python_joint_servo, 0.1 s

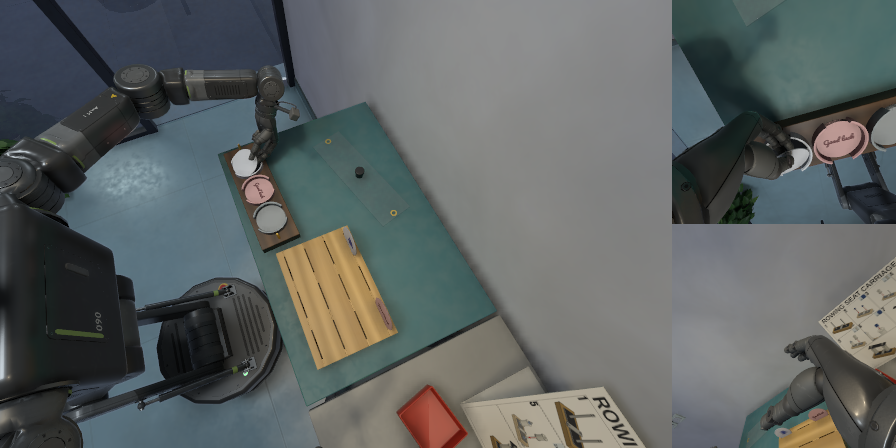R joints 22 59 28 111 -87 61 -109, 462 -370 427, 41 90 -14, 91 -41 0, 96, tips 15 -12 123, 21 106 124, 4 106 125, -13 107 122, -28 104 102. L joints 79 49 -84 59 101 -103 37, 437 350 65, -81 -40 -42, -38 -18 91, 2, tips 15 -38 124, 24 -56 125, 6 -55 126, -10 -43 56, -22 -42 51. Torso joints 272. Base. Camera 472 -249 840, 13 36 -92, 93 -37 -1
right.servo_j([0.381, 1.035, 0.489, 1.929, -1.518, 1.070, -1.905])
right.gripper.move(0.096)
right.move_thumb(0.015, -0.012, 0.123)
right.move_index(0.021, 0.106, 0.124)
right.move_middle(0.004, 0.106, 0.125)
right.move_ring(-0.013, 0.107, 0.122)
right.move_little(-0.028, 0.104, 0.102)
left.servo_j([1.370, 0.848, -1.463, 1.026, 1.762, -1.804, 0.644])
left.gripper.move(0.002)
left.move_thumb(0.015, -0.038, 0.124)
left.move_index(0.024, -0.056, 0.125)
left.move_middle(0.006, -0.055, 0.126)
left.move_ring(-0.010, -0.043, 0.056)
left.move_little(-0.022, -0.042, 0.051)
torso.move(0.272)
base.move(0.000, 0.000, 0.000)

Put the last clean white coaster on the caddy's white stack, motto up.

left.servo_j([1.371, 0.849, -1.463, 1.028, 1.761, -1.803, 0.645])
left.gripper.move(0.014)
left.move_thumb(0.015, -0.033, 0.124)
left.move_index(0.024, -0.062, 0.125)
left.move_middle(0.006, -0.062, 0.126)
left.move_ring(-0.010, -0.041, 0.060)
left.move_little(-0.022, -0.042, 0.054)
